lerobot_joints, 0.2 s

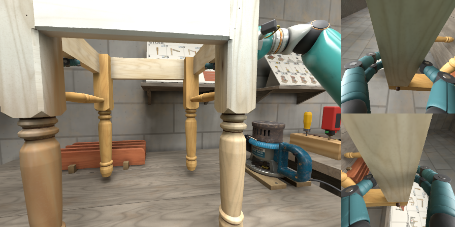R joints 60 42 22 105 102 -75 -27, 547 -189 1157, 38 93 -2, 1 2 100, 63, tips 0 -46 145, 12 33 146, -12 34 146. L joints 61 39 21 101 101 -76 -30, 562 181 1154, 36 -93 0, -2 -1 -100, 64, tips 0 47 145, 12 -34 146, -12 -34 146. Torso joints 405. Base. Head -9 4. Camera 191 -15 999, 98 -16 -8, -16 -99 0
{"right_j1.pos": 59.5, "right_j2.pos": 41.7, "right_j3.pos": 21.6, "right_j4.pos": 105.1, "right_j5.pos": 101.9, "right_j6.pos": -75.4, "right_j7.pos": -27.1, "right_grip.pos": 50, "right_thumb_x.pos": 0.0, "right_thumb_y.pos": -46.2, "right_thumb_z.pos": 144.7, "right_index_x.pos": 11.5, "right_index_y.pos": 32.9, "right_index_z.pos": 146.4, "right_middle_x.pos": -11.5, "right_middle_y.pos": 34.3, "right_middle_z.pos": 146.2, "left_j1.pos": 61.4, "left_j2.pos": 39.1, "left_j3.pos": 21.0, "left_j4.pos": 101.4, "left_j5.pos": 101.5, "left_j6.pos": -76.2, "left_j7.pos": -29.5, "left_grip.pos": 50, "left_thumb_x.pos": 0.0, "left_thumb_y.pos": 46.7, "left_thumb_z.pos": 144.9, "left_index_x.pos": 11.5, "left_index_y.pos": -33.9, "left_index_z.pos": 146.2, "left_middle_x.pos": -11.5, "left_middle_y.pos": -33.9, "left_middle_z.pos": 146.2, "t1.pos": 405.1, "forward.pos": 0.0, "left.pos": 0.0, "turn_left.pos": 0.0, "pan.pos": -9.1, "tilt.pos": 4.3}

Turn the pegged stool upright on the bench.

{"right_j1.pos": 59.4, "right_j2.pos": 41.6, "right_j3.pos": 21.8, "right_j4.pos": 105.4, "right_j5.pos": 102.3, "right_j6.pos": -75.2, "right_j7.pos": -27.2, "right_grip.pos": 38, "right_thumb_x.pos": 0.0, "right_thumb_y.pos": -9.0, "right_thumb_z.pos": 136.4, "right_index_x.pos": 11.5, "right_index_y.pos": 11.9, "right_index_z.pos": 139.4, "right_middle_x.pos": -11.5, "right_middle_y.pos": 14.3, "right_middle_z.pos": 142.2, "left_j1.pos": 61.2, "left_j2.pos": 39.1, "left_j3.pos": 21.2, "left_j4.pos": 101.7, "left_j5.pos": 101.7, "left_j6.pos": -75.9, "left_j7.pos": -29.8, "left_grip.pos": 39, "left_thumb_x.pos": 0.0, "left_thumb_y.pos": 9.1, "left_thumb_z.pos": 136.4, "left_index_x.pos": 11.5, "left_index_y.pos": -12.3, "left_index_z.pos": 140.7, "left_middle_x.pos": -11.5, "left_middle_y.pos": -12.6, "left_middle_z.pos": 140.7, "t1.pos": 406.0, "forward.pos": 0.0, "left.pos": -4.1, "turn_left.pos": 0.0, "pan.pos": -9.1, "tilt.pos": 4.3}
